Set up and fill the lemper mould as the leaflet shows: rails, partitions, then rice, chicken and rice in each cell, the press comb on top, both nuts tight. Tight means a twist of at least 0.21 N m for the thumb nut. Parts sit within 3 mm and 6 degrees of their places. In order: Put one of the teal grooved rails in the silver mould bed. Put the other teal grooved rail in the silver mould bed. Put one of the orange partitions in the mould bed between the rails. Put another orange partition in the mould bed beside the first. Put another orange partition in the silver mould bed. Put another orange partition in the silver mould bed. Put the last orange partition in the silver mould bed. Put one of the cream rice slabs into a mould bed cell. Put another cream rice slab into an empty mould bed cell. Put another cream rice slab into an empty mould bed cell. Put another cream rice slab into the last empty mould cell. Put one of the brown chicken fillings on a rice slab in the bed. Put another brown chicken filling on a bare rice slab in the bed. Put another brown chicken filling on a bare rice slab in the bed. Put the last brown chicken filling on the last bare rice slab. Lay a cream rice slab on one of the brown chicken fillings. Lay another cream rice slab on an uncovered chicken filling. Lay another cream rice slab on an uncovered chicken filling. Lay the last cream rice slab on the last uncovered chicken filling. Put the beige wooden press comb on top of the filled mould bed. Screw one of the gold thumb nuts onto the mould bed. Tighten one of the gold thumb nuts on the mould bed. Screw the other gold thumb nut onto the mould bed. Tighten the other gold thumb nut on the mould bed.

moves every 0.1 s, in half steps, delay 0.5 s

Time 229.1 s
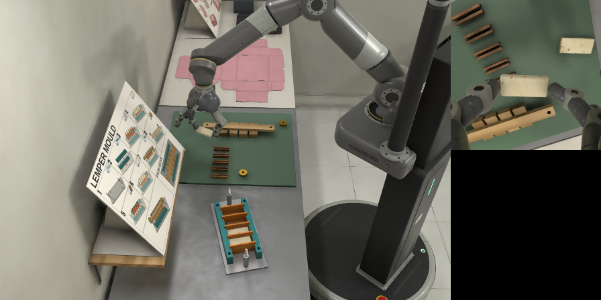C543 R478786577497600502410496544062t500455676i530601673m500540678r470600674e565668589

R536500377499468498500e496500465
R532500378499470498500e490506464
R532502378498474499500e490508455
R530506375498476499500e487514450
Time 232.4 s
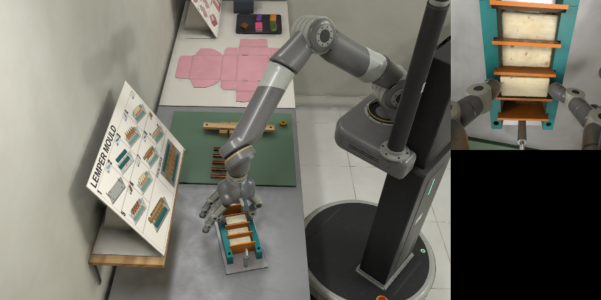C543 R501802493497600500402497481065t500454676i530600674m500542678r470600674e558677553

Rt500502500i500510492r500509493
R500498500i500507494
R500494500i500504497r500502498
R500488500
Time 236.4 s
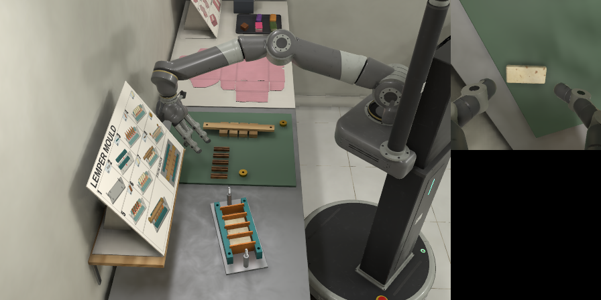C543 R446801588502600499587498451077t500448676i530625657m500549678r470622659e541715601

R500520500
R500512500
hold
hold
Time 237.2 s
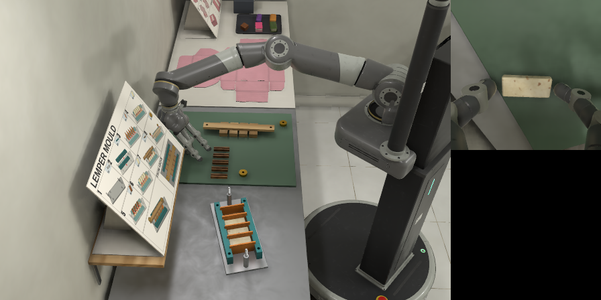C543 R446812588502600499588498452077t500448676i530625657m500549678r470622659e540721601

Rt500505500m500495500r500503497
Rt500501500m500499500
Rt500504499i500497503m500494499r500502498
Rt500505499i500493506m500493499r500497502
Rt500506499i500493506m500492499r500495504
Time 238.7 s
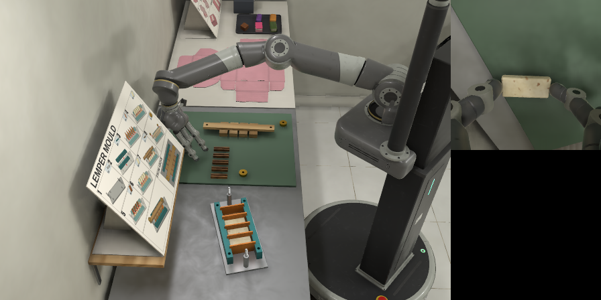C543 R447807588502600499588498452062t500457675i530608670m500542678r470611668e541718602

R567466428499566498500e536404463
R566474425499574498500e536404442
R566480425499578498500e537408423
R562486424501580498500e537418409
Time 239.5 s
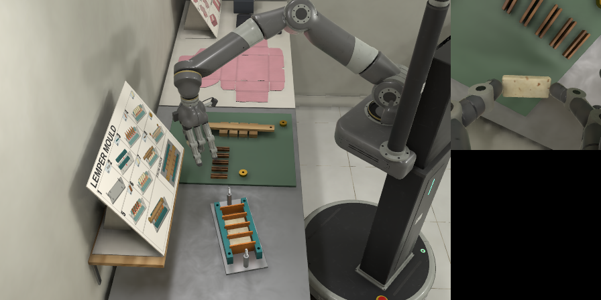C543 R469787563500600498534498406062t500457675i530601673m500542678r470604672e556679594

R546500414500580500500
R546502407501580498500
R543506404501578498500
R541516397500574500500
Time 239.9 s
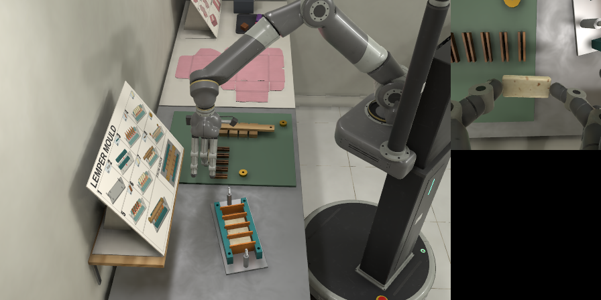C543 R481786546499600498472497404062t500457675i530600673m500542678r470604673e564667575

R541524397500566500500
R534534414500548500500
R522538438498530501500
R513536464498514501500
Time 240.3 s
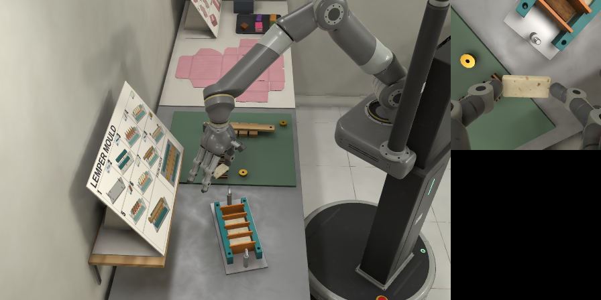C543 R491786527498600499422498438062t500457675i530600673m500542678r470604673e568664561

R507526483
R504514495
hold
hold
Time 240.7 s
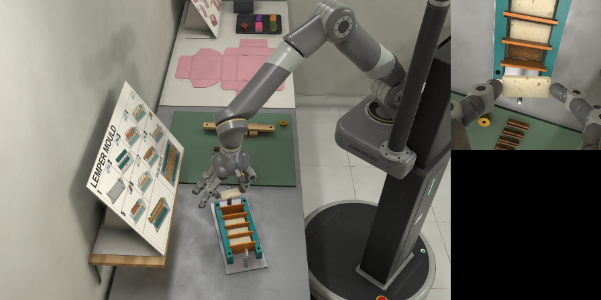C543 R499793505498600500402498479062t500457675i530600673m500542678r470604673e569667548

R500498500
R500502500
R502510501
R504518501
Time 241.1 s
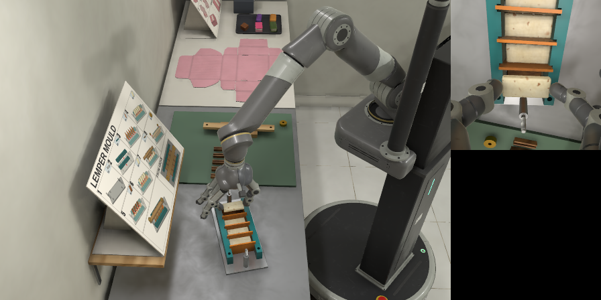C543 R500797503497600500402497481062t500457675i530600673m500542678r470604673e568668546

R502526501
R500524500
R500512500
hold
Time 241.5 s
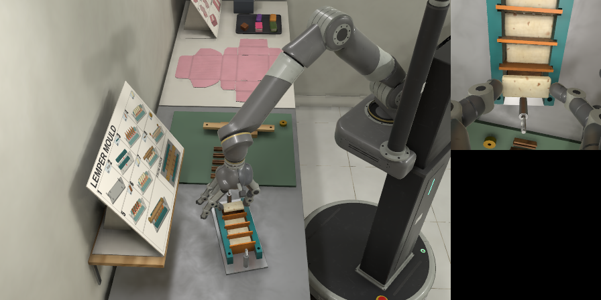C543 R500798503497600499402497480062t500457675i530600673m500542678r470604673e567669546

hold
R500500500
Rt500503500m500496499r500504497
Rt500501500m500499500r500501500
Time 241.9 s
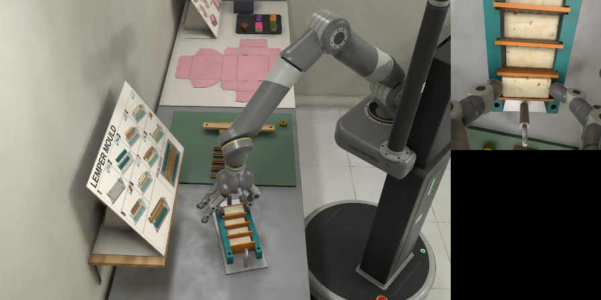C543 R500802503498600499402497480061t500457675i530600673m500542678r470604673e566671545

Rt500499500m500501500
Rt500497500m500502500
Rt500496500m500503500
Rt500492500i500504498m500506500r500504498
Rt500492500i500513492m500504500r500511492
Rt500492500i500518488m500503500r500511492
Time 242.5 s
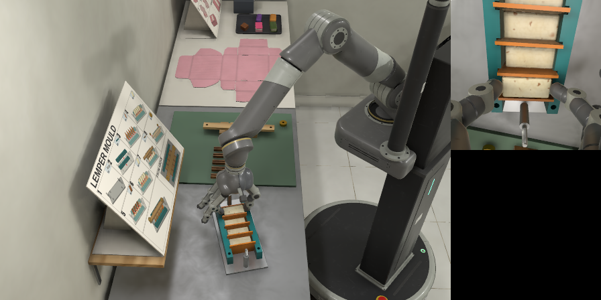C543 R500802503497600499402497480063t500457676i530600673m500544678r470604673e566670546

Rt500496500i500517488r500507495
Rt500499500i500512491r500513489
Rt500501500r500511491
R500496500i500504497
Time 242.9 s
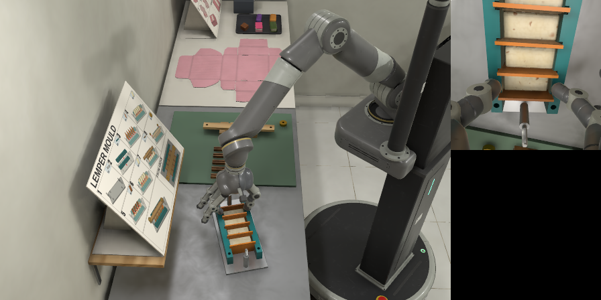C543 R500802503497600499402497480072t500452676i530602673m500547678r470607671e566670546

R500492500i500503498r500509492
R500488500r500505496
R500482500r500505496
R500478500
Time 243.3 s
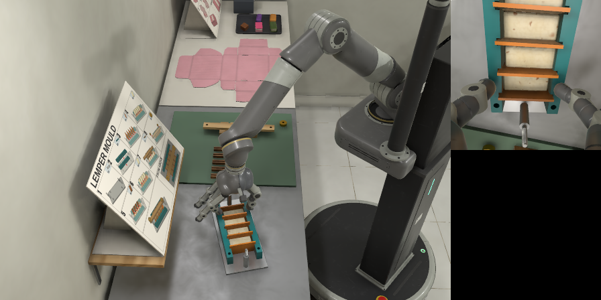C543 R500803503497600499402497480078t500448676i530621660m500549678r470616665e566670546

R501472504
R500456508
R496446520r500502498
R493454540
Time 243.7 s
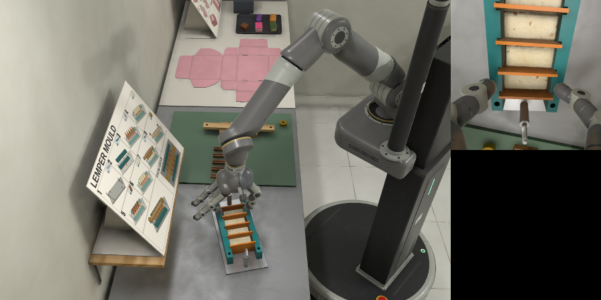C543 R500801503497600499402497480077t500448676i530625657m500549678r470623659e567669546

R489472551
R490492543
R494504527
R499506512
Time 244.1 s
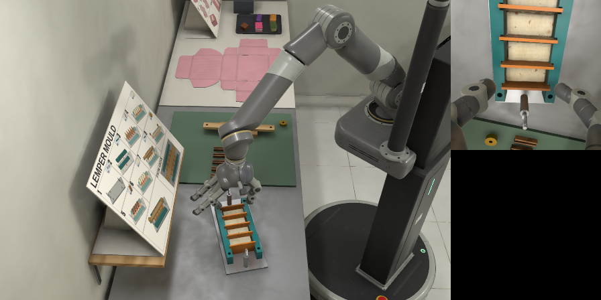C543 R500792504497600499402497480077t500448676i530625657m500549678r470623659e570665549

hold
hold
hold
R502494494t500505500m500495500r500502498
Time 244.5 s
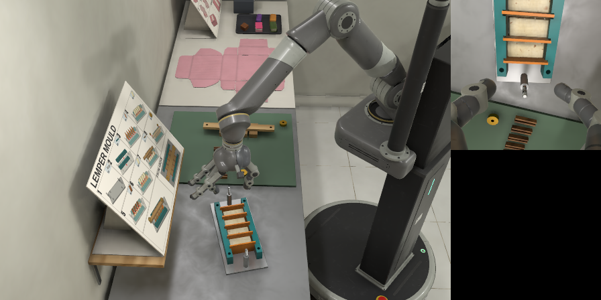C543 R498788514497600499402497480077t500448676i530625657m500549678r470623659e571663553

R505490485
R507490462501500498500t500505500m500495500
R512494439t500505500m500495500
R517498413501500496500t500505500m500495500
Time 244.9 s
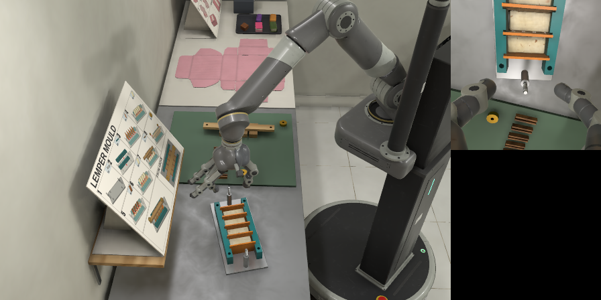C543 R498788514497600499402497480077t500448676i530625657m500549678r470623659e571663553

R522500398502502494500t500505500m500495500
R521512392502502492500t500505500m500495500
R521528394502500492500t500505500m500495500
R517542415t500505500m500495500
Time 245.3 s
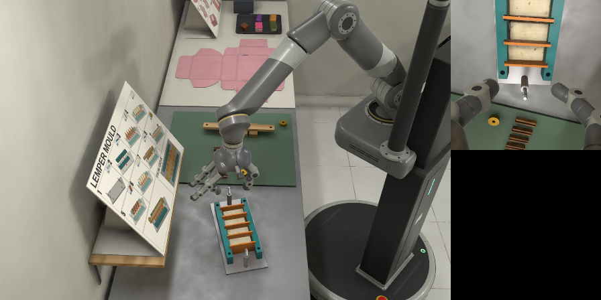C543 R500786504499600499402499480066t500454676i530625657m500543678r470622660e571664550

R511548441501500498500t500505500m500495500
R507544471t500505500m500495500
R503534488t500505500m500495500
R501516498t500505500m500495500
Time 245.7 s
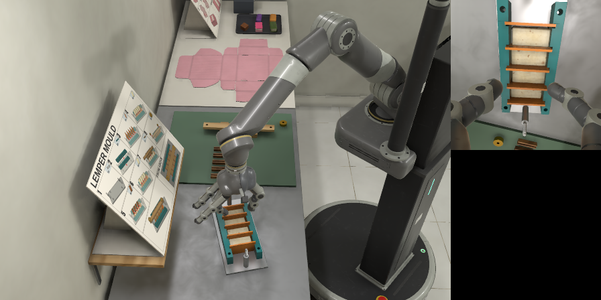C543 R504789483504600501402504481057t500458676i530625657m500538678r470622660e568672537

R500504500t500505500m500495500
Rt500505500m500495500
Rt500505500m500495500
Rt500505500m500495500
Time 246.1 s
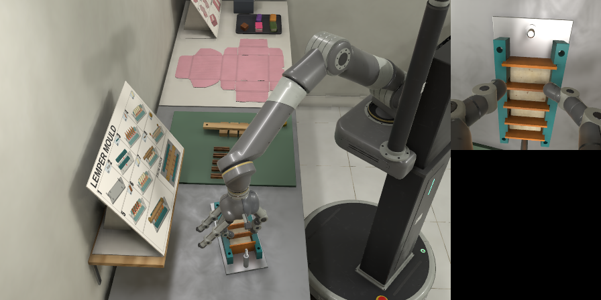C543 R506799475505600502402506481046t500463676i530625657m500532678r470622660e565679531

Rt500505500m500495500
Rt500505500m500495500
Rt500505500m500495500
Rt500505500m500495500
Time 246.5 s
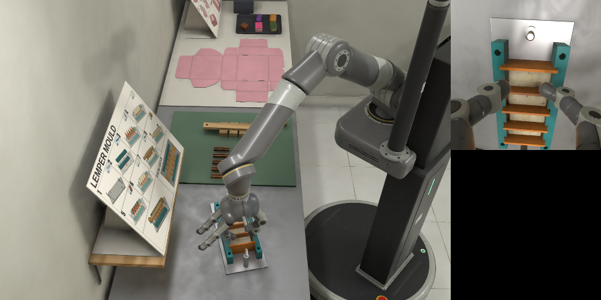C543 R506799475505600502402505481034t500469676i530625657m500527678r470622660e565680531

Rt500504500m500495500
Rt500504500m500495500
Rt500504500m500494500
Rt500504500m500494500
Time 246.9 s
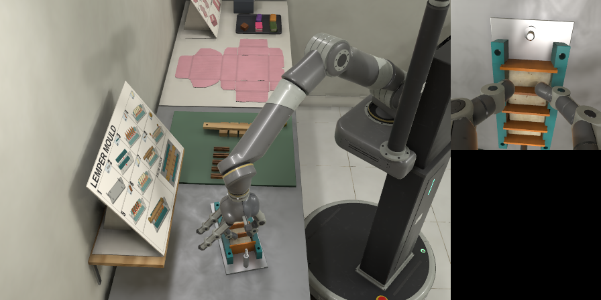C543 R506799475505600502402505481023t500474676i530625657m500521678r470622660e565680531

Rt500504500m500494500
Rt500504500m500494499
Rt500504500
Rt500504500m500497500
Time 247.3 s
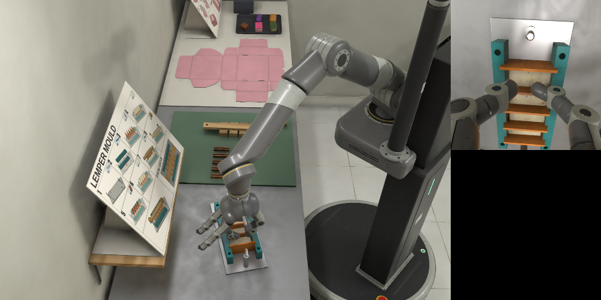C543 R506799475505600502402505481013t500479676i530625657m500515678r470622660e565680531

Rt500504500
Rt500504500
Rt500504500
Rt500505500
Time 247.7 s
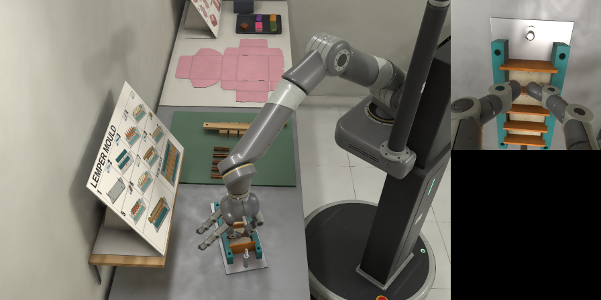C543 R506799475505600502402505481001t500484676i530625657m500508678r470622660e565680531

Rt500502499m500496498
Rt500503499i500497502m500494498r500500499
Ri500495504m500494497r500498502
Ri500495505r500497502
Ri500492506r500499501
Rr500499500
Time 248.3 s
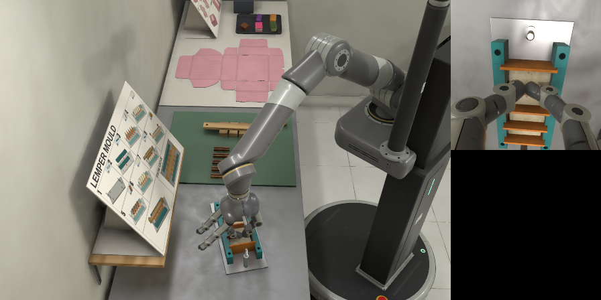C543 R506799475505600502402505481000t500488676i530625657m500508679r470622660e565680531

R500504500i500497502r500501499
R500510500498500499500
R500518500r500496503
R501520502m500495498
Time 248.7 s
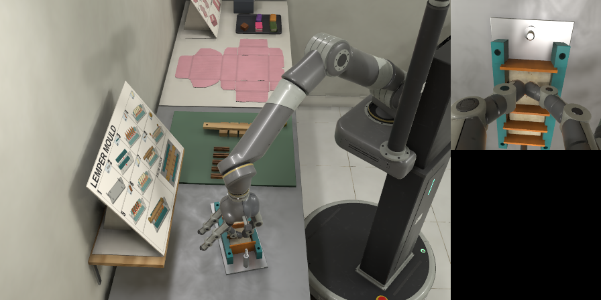C543 R506799475505600502402505481000t500488676i530620662m500507678r470616665e565680531

R502518501
R500512500t500502498r500498501
R500506500m500496498
Rr500499500
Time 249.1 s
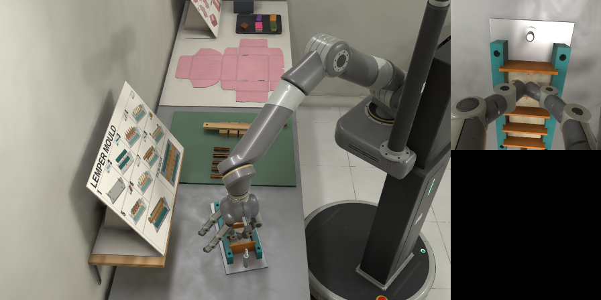C543 R505801475505600501402505481000t500488676i530611668m500507678r470616664e564681531

R502500499t500502499r500499501
R503500497
R503500497
R502500499
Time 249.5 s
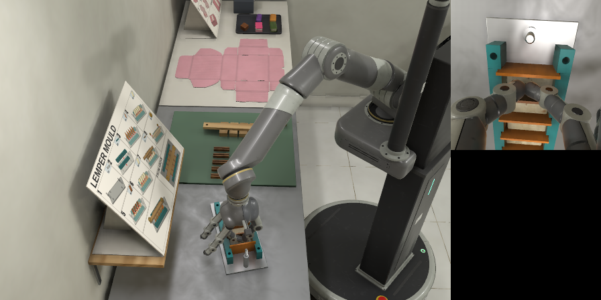C543 R506804475505600501402505481000t500487676i530611668m500507678r470612667e563682531

Rt500502499r500500499
R502498501
R502492501m500497499r500500499
R500482500
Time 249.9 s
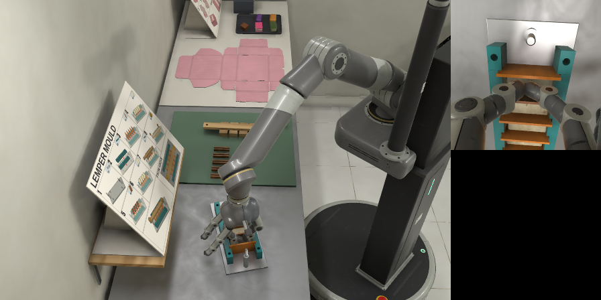C543 R506804474505600501402505481000t500487675i530611668m500507678r470611668e563682530

R500472500
R500470500r500500501
R500480500
R497490510
R492492533
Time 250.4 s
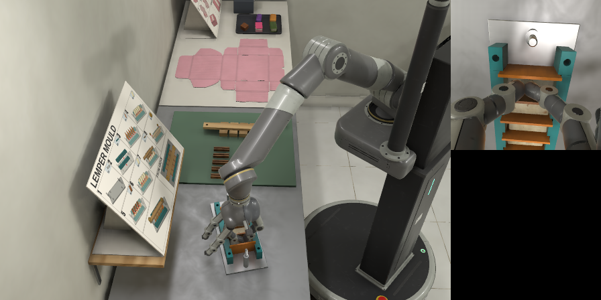C543 R506803474505600501402505481000t500487675i530611668m500507678r470610667e564681531

R489490553
R488490557t500501499
R490494547
R497498524r500500499
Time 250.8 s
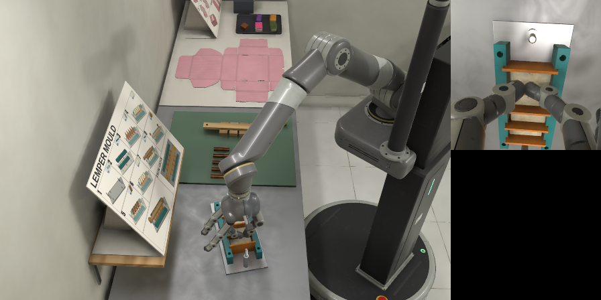C543 R506798474505600501402505481000t500487675i530611668m500507678r470611668e565678532

hold
hold
R500500500r500501500
R499496502
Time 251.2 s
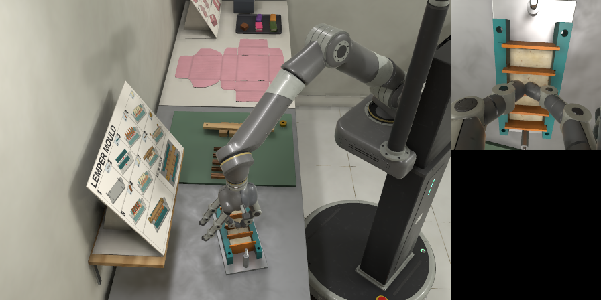C543 R504796485505600501402505481000t500487675i530611668m500507678r470610668e565675538

R500486500t500502500
R500472506
R500456521
R501456532
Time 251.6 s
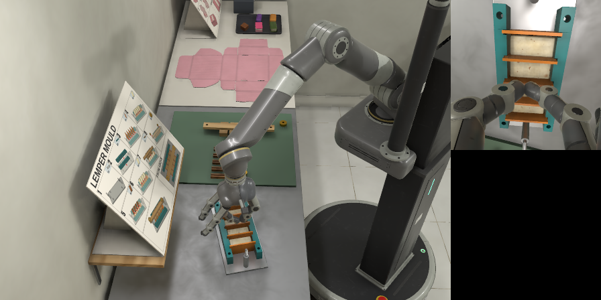C543 R504796487505600501402505481000t500486675i530611668m500507678r470610668e565674538

R501478534
R498500527t500502499
R500506515
hold
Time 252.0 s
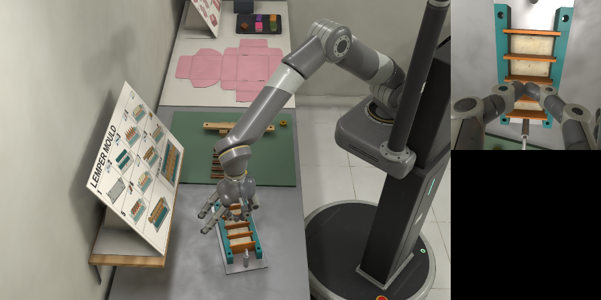C543 R504792488505600501402505481000t500487675i530611668m500507678r470611668e567671541

Rt500502499
hold
Rt500500501m500499500
Rt500483506i500503497m500515505r500495502
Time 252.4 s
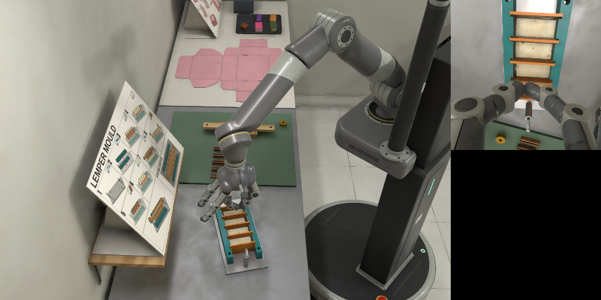C543 R503788494505600501402505481000t500487675i530611668m500507678r470611668e569668544

Rt500458509i500495503m500536508r500488506
Rt500436504i500487507m500563505r500484508
Rt500440498i500482508m500571496r500485507
Rt500455493r500490505
Rt500475493
